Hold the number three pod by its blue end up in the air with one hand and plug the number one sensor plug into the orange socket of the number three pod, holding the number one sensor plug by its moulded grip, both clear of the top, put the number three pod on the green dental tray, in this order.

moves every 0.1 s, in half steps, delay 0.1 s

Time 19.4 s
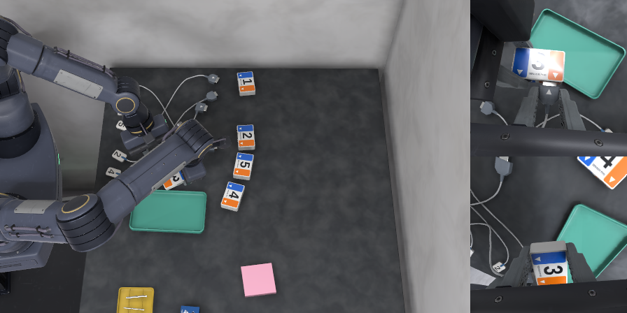C560 R462894461483597517541523412044e421821394 L449892466529592474410517461026e367794486

L503500486494498496500
L505500486494500496500
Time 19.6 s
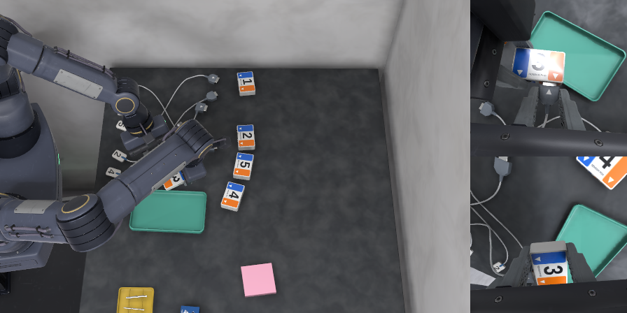C560 R462894461483597517541523412044e421821394 L449892465530591473410518459026e367794487

L505500484492500494500e506502500
L505500484492500494500e506502502
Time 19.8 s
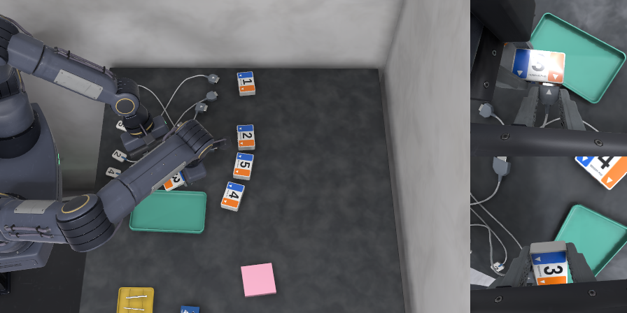C560 R462894461483597516541522412044e421821394 L449892465531591472411518459026e367794487

L505500484492498494500
L505500486
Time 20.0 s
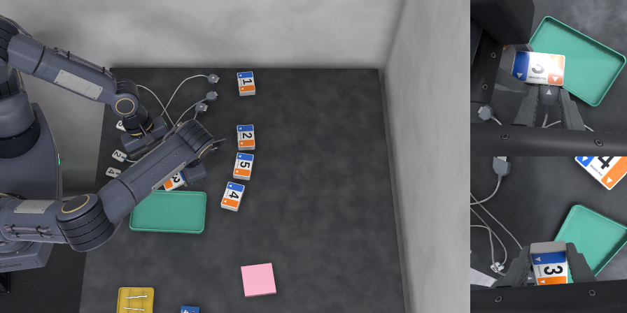C560 R462894461483597516542522412045e421821394 L450892464532590471411518458026e367794487

hold
L503500488
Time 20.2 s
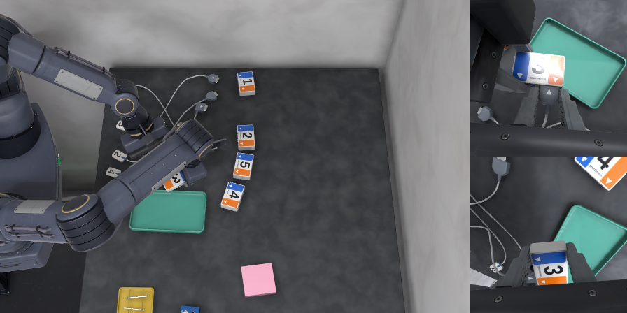C560 R462894461483597516542522412045e421821394 L450893464533589470411518457026e367794487

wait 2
L498496498498502498500
L494492508500504500500
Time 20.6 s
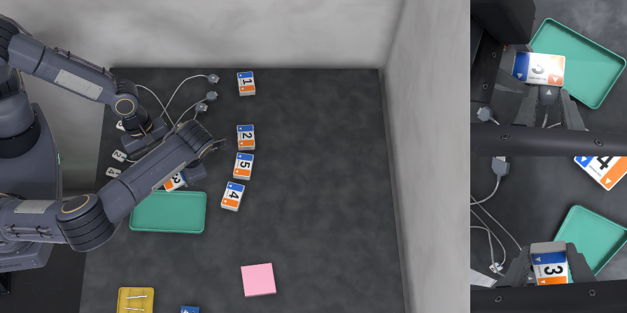C560 R462894461483597516542522412045e421821394 L450893464533589470411518457026e367794487

L493492514500506502500
L493494516500506502500
